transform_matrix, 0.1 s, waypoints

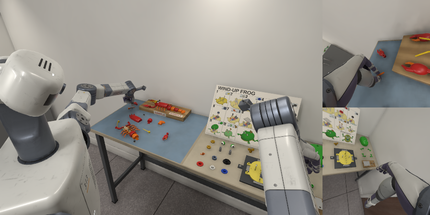R 633 -129 289, 0 0 -100, 100 0 0, 96, tips 15 -12 123, 21 106 124, 4 106 125, -13 107 122, -28 104 102. L 352 867 33, 0 0 -100, 4 -100 0, 0, tips 15 -37 125, 17 -54 126, 7 -44 67, -9 -41 59, -21 -40 54. Base. Camera 228 -386 685, 24 85 -48, 96 -29 -3
right matrix: 0.000 1.000 0.000 0.633 1.000 0.000 0.000 -0.129 0.000 0.000 -1.000 0.289; gripper: 0.096; thumb: 0.015 -0.012 0.123; index: 0.021 0.106 0.124; middle: 0.004 0.106 0.125; ring: -0.013 0.107 0.122; little: -0.028 0.104 0.102
left matrix: 0.999 0.039 0.003 0.352 0.039 -0.999 0.004 0.867 0.003 -0.004 -1.000 0.033; gripper: 0.000; thumb: 0.015 -0.037 0.125; index: 0.017 -0.054 0.126; middle: 0.007 -0.044 0.067; ring: -0.009 -0.041 0.059; little: -0.021 -0.040 0.054
base: 0.000 0.000 0.000

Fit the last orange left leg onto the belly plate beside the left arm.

right matrix: 0.000 1.000 0.000 0.633 1.000 0.000 0.001 -0.129 0.001 0.000 -1.000 0.289
left matrix: 0.997 -0.074 0.004 0.349 -0.074 -0.997 0.003 0.857 0.003 -0.004 -1.000 0.043; thumb: 0.016 -0.044 0.123; index: 0.017 -0.048 0.124; ring: -0.010 -0.041 0.060
